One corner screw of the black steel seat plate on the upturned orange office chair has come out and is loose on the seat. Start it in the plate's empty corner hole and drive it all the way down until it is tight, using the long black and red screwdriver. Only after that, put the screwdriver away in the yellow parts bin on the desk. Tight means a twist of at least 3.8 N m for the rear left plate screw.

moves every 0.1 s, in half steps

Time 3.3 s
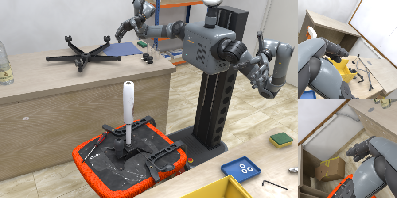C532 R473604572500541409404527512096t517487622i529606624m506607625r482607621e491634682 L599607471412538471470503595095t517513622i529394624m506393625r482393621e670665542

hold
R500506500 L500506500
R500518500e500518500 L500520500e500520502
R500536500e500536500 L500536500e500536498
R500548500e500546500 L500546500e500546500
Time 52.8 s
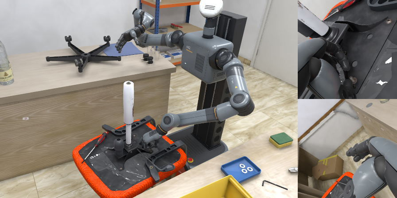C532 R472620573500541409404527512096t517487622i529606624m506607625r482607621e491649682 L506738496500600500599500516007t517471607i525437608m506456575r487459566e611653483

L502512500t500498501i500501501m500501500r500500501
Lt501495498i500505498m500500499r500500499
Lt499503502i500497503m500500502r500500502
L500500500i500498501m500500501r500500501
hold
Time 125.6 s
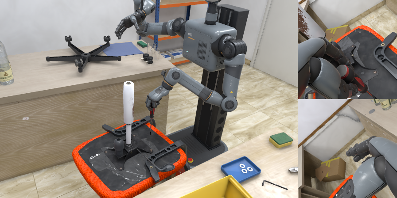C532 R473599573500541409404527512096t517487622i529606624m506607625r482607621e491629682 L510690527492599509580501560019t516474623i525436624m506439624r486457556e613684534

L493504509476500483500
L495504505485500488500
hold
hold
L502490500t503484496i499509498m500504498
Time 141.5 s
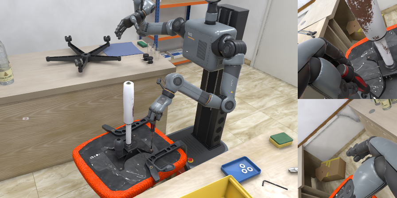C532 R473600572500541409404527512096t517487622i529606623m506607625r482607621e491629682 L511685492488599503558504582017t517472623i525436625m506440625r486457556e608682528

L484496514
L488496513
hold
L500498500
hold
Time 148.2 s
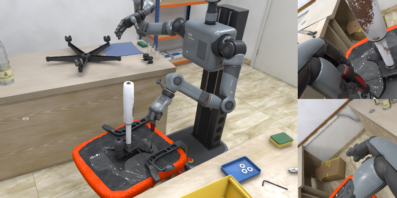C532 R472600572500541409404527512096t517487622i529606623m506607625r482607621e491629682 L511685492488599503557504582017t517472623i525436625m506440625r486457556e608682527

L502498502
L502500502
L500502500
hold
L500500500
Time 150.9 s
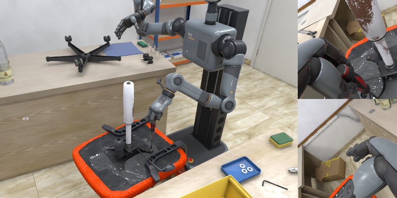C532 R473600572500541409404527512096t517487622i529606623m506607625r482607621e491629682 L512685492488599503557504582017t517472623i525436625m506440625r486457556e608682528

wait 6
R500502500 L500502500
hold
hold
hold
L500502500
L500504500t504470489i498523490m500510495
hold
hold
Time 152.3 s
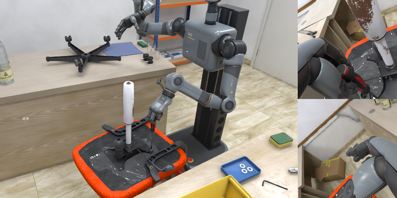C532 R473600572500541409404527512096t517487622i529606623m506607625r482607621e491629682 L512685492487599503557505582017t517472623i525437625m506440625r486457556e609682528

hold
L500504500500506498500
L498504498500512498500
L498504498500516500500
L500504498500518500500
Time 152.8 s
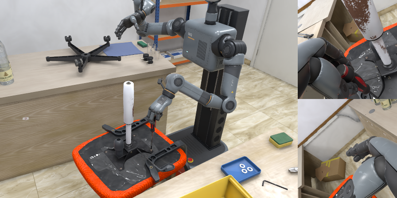C532 R473600572500541409404527512096t517487622i529606623m506607625r482607621e491629682 L511685492488599504563504577017t517472623i525437625m506440624r486457556e609681527

hold
L500504500
hold
hold
L500502500
L502500500
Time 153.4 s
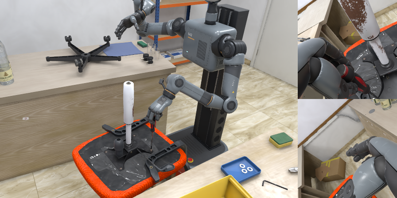C532 R473600572500541409404527512096t517487622i529606623m506607625r482607621e491629682 L511685492488599505567504574017t517472623i525437625m506440624r486457556e610681526

L505498511494494503500
L512496521487488509500
R502500502 L517498530484484512500
L516500532485484510500
L510502521
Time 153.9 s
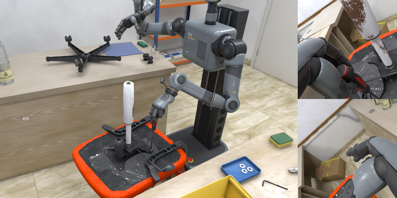C532 R473600573500541409404527512096t517487622i529606623m506607625r482607621e491629682 L514685497482598493558517580017t517472623i525437625m506440624r486457556e616683532

L503504506498498502500
hold
hold
L500500500
hold
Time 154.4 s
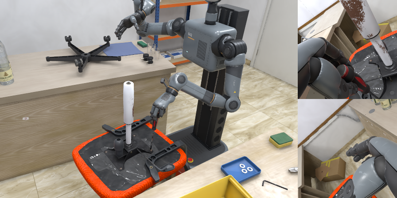C532 R473600572500541409404527512096t517487622i529606623m506607625r482607621e491629682 L515686498481598491557518580017t517472623i525437625m506440624r486457556e617684533

hold
L500498500
L500496500
hold
L502498502
hold
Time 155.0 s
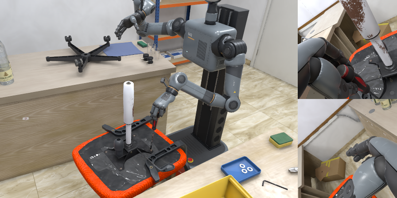C532 R473600572500541409404527512096t517487622i529606623m506607625r482607621e491629682 L515685498481598491557518580017t517472623i525437625m506440624r486457556e617684533

hold
hold
hold
R500500500 L502498500
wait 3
L502500500
L502502502
L502502502
hold
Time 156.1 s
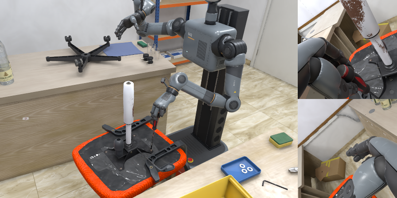C532 R473600572500541409404527512096t517487622i529606623m506607625r482607621e491629682 L515686498481598491557518580017t517472623i525437625m506440624r486457556e618684533

hold
L502502498
hold
L504502498
hold
hold
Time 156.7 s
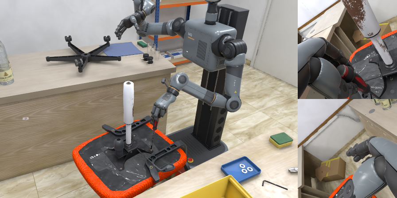C532 R473600572500541409404527512096t517487622i529606623m506607625r482607621e491629682 L516686498481598491557518580017t517472623i525437625m506440624r486457556e618684533

hold
L496500502
L494500503
hold
L496502502t505469488m500509496
hold
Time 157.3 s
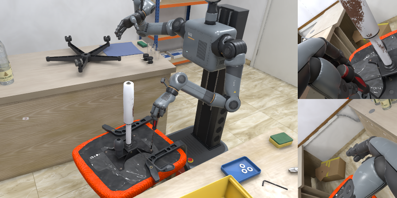C532 R473600572500541409404527512096t517487622i529606623m506607625r482607621e491629682 L515686499481598491557518580017t517472623i525437625m506440624r486457556e617684533

hold
hold
L502502500
L506502501
hold
L504502500
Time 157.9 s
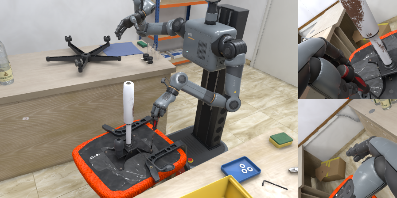C532 R473600572500541409404527512096t517487622i529606623m506607625r482607621e491629682 L515686499481598491557518580017t517472623i525437625m506440624r486457556e618684534

L502502502
hold
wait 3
L500500500
L500500502500494500500
L500500504500490500500
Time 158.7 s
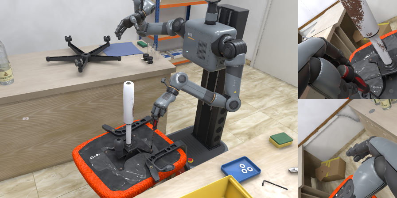C532 R473600572500541409404527512096t517487622i529606623m506607625r482607621e491629682 L516686499481598491555518581017t517473623i525437625m506440624r486457556e618684534

L502500502500504500500
L504500498500516500500
L502500498502504500500
L498498504502486500500
L498500504500492500500e490504499
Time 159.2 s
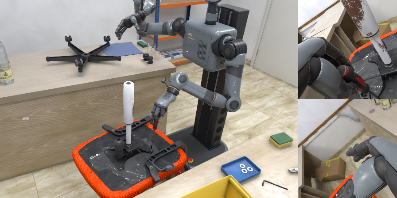C532 R473600572500541409404527512096t517487622i529606623m506607625r482607621e491629682 L516686500481598491555518582017t517473623i525437625m506440624r486457556e618684535

L500500500500504500500
L502498498500506500500
hold
hold
hold
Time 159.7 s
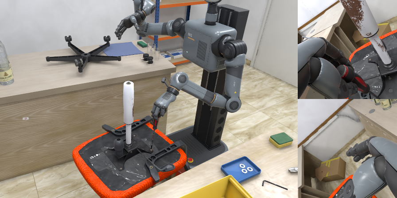C532 R473600572500541409404527512096t517487622i529606623m506607625r482607621e491629682 L516686500481598491556518581017t517473623i525437625m506440624r486457556e618684533

L500496500
L500494498500502498500
L493492487505512495500
L485492476507520493500
L481494474507524491500t506469488
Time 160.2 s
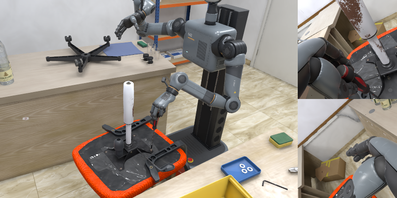C532 R473600572500541409404527512096t517487622i529606623m506607625r482607621e491629682 L514685497484599495563514576017t517473623i525437625m506440624r486457556e616683530

L480496478509526491500
L482496480509526491500
L484498482507524491500
L489498489505516495500
L496502498
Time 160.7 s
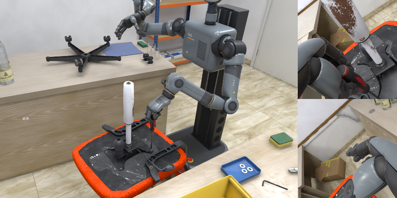C532 R472600572500541409404527512096t517487622i529606623m506607625r482607621e491629682 L510684493492600505579503561017t517473623i525437625m506440624r486457556e610680522

L500502500
hold
L500500500
hold
hold
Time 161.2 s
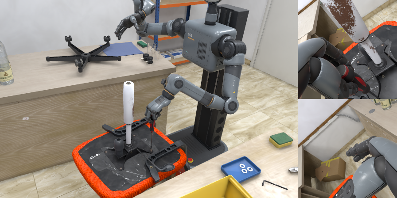C532 R472600572500541409404527512096t517487622i529606623m506607625r482607621e491629682 L510685493492600505579503561017t517473623i525437625m506440624r486457556e610680522

hold
R506526501500500484500t500502501i500498501m500497500r500497500 L502496500
R512554499500500470500t500505502i500497501m500498500r501494500
R516568500498500464500t500519504i499490503m500494501 L500496500
R516566500498500464500t500502501i500497501m500496500
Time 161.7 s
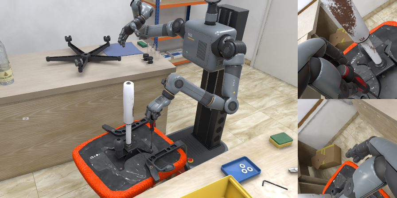C532 R475611572508540409412547512088t517497625i528600625m506603625r483601621e493634683 L510684493492600505579503561017t517473623i525437625m506440624r486457556e610680522

R514566500500500464500t500502500i500496500m500496500r500497500
R514566500500500464500m500496500r500495500e517538496
R516566500500500464500t500501499i500498499m500496500e520544498
R516566500500500464500t500503500i500497500m500496500r500495500
R516566500500500464500t500504500i500496500m500496500r500495500
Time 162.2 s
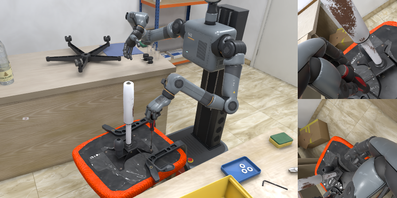C532 R480629572521535409433573512083t517498624i528596625m506597625r483595621e498645683 L510684493492600505579504561017t517473623i525437625m506440624r486457556e610680522

R514564502498500464500t500504500i500495500m500496500r500495500
R516566500498500464500t500504500m500495500r500495500
R516568500500500464500t500503500i500496500m500496500r500495500
R514566500500500464500t500504500i500496500m500495500r500495500e528538499
R516566500500500464500t500506500i500496500m500495500r500495500e530540498
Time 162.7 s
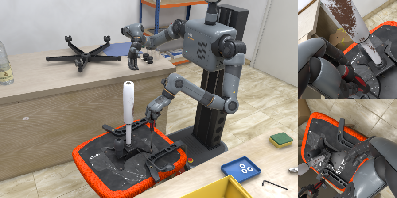C532 R484645572531526409459590512072t517503624i527590625m506591625r484588621e506655684 L510684493492600505579503561017t517473623i525437625m506440624r486457556e610680522

R516566502500500464500t500503500i500496500m500495500r500495500
R516566500498500464500t500505500i500496500m500495500r500495500
R521568490498500464500i500496500m500495500r500496500
R526572481500500464500t500506500i500496500m500495500r500495500
R532572469500500464500t500503500i500496500m500495500
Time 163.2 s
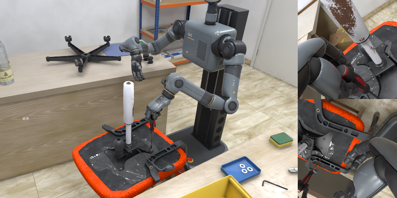C532 R490665569538512409496599512056t517510624i527583625m506582625r484580621e514664683 L510684493492600505579504561017t517473623i525437625m506440624r486457556e610680522

R537574460500500464500t500505500i500495500m500495500r500495500
R540574454500500466500i500495500m500494500e527540463
R542576453500502466500t499503500i500495500m500494500r500496500
R542576451498502464500t499504500i500495500r500497500
R542576451498500464500t500504500i500495500m500495500r500496500
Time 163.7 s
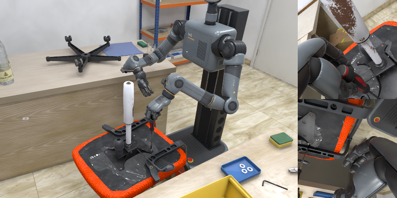C532 R502684556540498408530595511044t517515624i526576625m506574625r485574621e521674673 L510684493492600505579504561017t517473623i525437625m506440624r486457556e610680522

R542576451500500464500t500504500i499495500
R542574451500500464500t500505500i499494500m500495500r500495500
R542572451500502466500t500505500e532528447
R542572449500502468500t500506500i500496500m500497500r500496500
R541562446501500474500t500506500r500498500 Lm500508497
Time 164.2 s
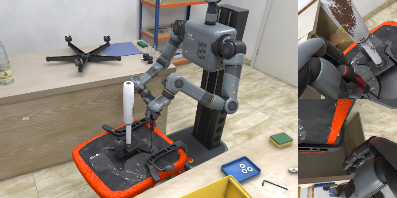C532 R513704542538485409558581511030t517523624i525569625m506568625r485568621e529682659 L510684493492600505579504561017t517473623i525437625m506440624r486457556e610680522

R535548442500500480500t500506499i500496499m500497499
R532534437t500502500i500499500m500499500r500499500
R530522433500502496500t500504499i500497499m500498499r500499500
R526514431t501508498i500496499m500498499e490496450
R526514431t500501500i500499500m500499500r500499500e477490453
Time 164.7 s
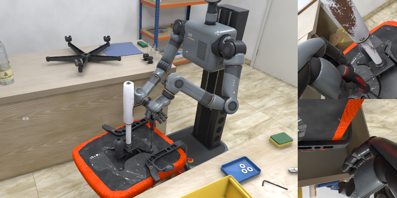C532 R522711524537482409564576511018t517531623i525564624m506566624r486567621e529683644 L510684493492600505579504561017t517473623i525437625m506440625r486457556e610680522

R524516430t500504499i500499500m500499500e471484452
R524516432t500498501i500502501m500501501r500499500e482484448
R524516432t500504499i500498500m500499500
R526514435t500497501i500501500m500500501
R517506460
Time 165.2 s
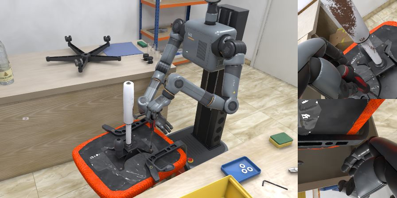C532 R529715506537482409564576511018t517531623i525564624m506565625r486566621e526679628 L510684493492600505579504561017t517473623i525437625m506440625r486457556e610680522

hold
R500500502
Rm500500499
L500500500500496500500
L502500498500484500500
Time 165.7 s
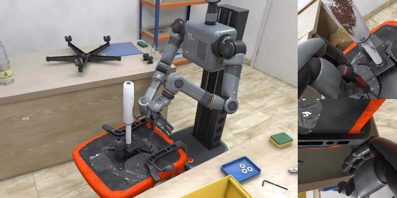C532 R529715506536483408564576511021t517528624i525566624m506565624r486566621e527678627 L510685493492600505577503563017t517473623i525437625m506440625r486457556e610680523

L504500500500470500500
L504500502500464500500
L504500502498464500500
L502500500498478500500
R500500500 L500500500500492500500
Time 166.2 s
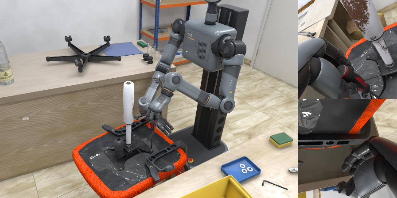C532 R529715506536483408564576511021t517528624i525566624m506566624r486566621e527678627 L511685493491600502558504581017t517473623i525437625m506440625r486457556e607682527

hold
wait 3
L502500500
hold
L500502500
hold
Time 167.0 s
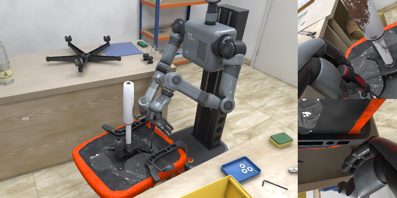C532 R529715506536483409564576511021t517528624i525566624m506566624r486566621e527678627 L511685493491600502558503581017t517473623i525437625m506440625r486457556e607682527

hold
hold
L502500500500492500500
L502500502500484500500
L500500502500482500500
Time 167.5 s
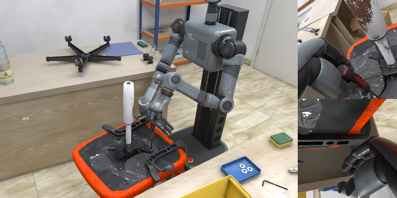C532 R529715506536483409564576511021t517528624i525566624m506566624r486566621e527678627 L511685493490600502552503585017t517473623i525437625m506440625r486457556e606682528

L500500500500484500500
L500500500500500500500
L500500500500516500500
L500500498500522500500e516496484
L500498498500522500500
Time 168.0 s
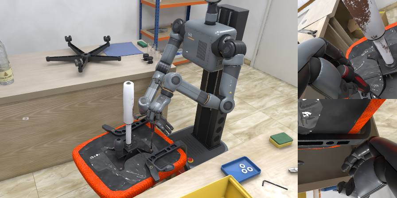C532 R529715506536483408564576511021t517528624i525566624m506566624r486566621e527679627 L511686492491600502558503581017t517473623i525437625m506440625r486457556e607682527

L500498498500522500500
L500498500500522500500
L498498500500522500500
L498500500500518500500
L500500500500510500500
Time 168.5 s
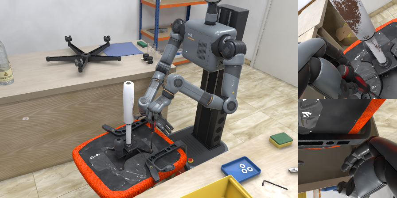C532 R529715506536483408564576511021t517528624i525566624m506566624r486566621e527679627 L511685492492600504572504569017t518473624i525437625m506440625r486457556e610681524

L502500500500504500500
hold
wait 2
L498502500
L498502502500492500500
L500502502500486500500
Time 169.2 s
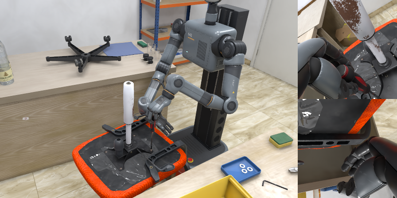C532 R529715506536483409564576511021t517528624i525566624m506566624r486566621e527679627 L511686492491600504571504570017t518473624i525437625m506440625r486457556e610681524

L502504500500484500500
L502502500500488500500
L500502502500502500500
L498504500500514500500
L500504498500512500500
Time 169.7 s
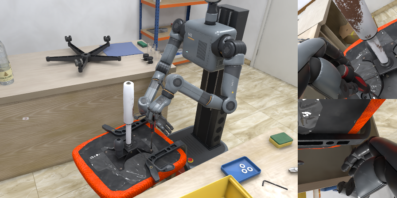C532 R529715506536483409564576511021t517528624i525566624m506566624r486566621e527679627 L511686493491600503569504572017t518473624i525437625m506440625r486457556e609681525

hold
L500504500
hold
L498504500500506500500t504471490i498520492m500506498
L492504499498538496500t503474491i499518493m500505498
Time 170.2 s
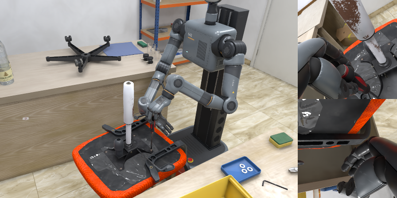C532 R529715506536483409564576511021t517528624i525566624m506566624r486566621e527679627 L510686493491600503571504570017t518473624i525437625m506440625r486457556e610681524

L486506498497570494500t503476493i499517494m500504499
L484506500497586494500t503478493i499516494
L485506504495590493500t503480494m500503499
L489506511495592495500i499515495
L492504515494590497500t502481495
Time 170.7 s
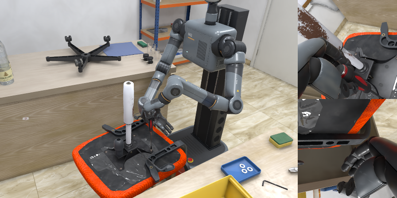C532 R529715506536483409564576511021t517528624i525566624m506566624r486566621e527679627 L507686495500600501600501494017t518472623i525436625m506440625r486457556e611673510

L499504512496590500500t502482495
L505504509500592500500
L509504507502592500500t501482495
L509504505502590500500
L510504503500590498500t501483495m500502499e448466478
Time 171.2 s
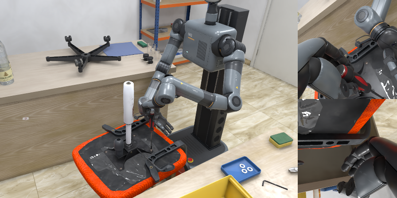C532 R529715506536483408564576511021t517528624i525566624m506566624r486566621e527679627 L508686497499600500563500422018t518473624i525436625m506440625r486457556e604663500

L512504501500592498500e442466483
L512504501502592500500e447450474
L512502499502592500500e452426462
L513502493500590498500e454412460
L511502491500584498500e453418470
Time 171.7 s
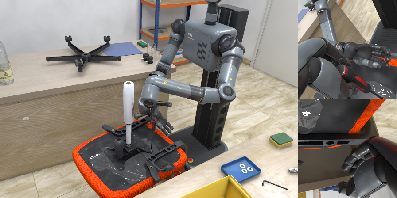C532 R529715506536483408564576511021t517528624i525566624m506566624r486566621e527678627 L511686497499600500484500401018t518473623i525436625m506440625r486457556e590647492

L507502493500552500500e470450484
L502502496500518500500
hold
L500502500
Lt501487497i499511497
